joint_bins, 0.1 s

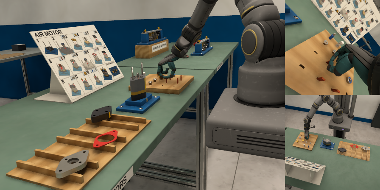R joints 51 32 5 106 58 28 -97, 441 -275 29, 0 0 -100, 100 1 0, 0, tips 15 32 90, 16 44 92, 5 37 58. Torso joints 563. Base. Camera 50 783 306, 41 -86 -29, -91 -42 -5

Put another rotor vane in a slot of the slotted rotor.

125 122 124 128 122 133 137 0 128 128 128 128 128 128 128 128 128 128 128 128 128
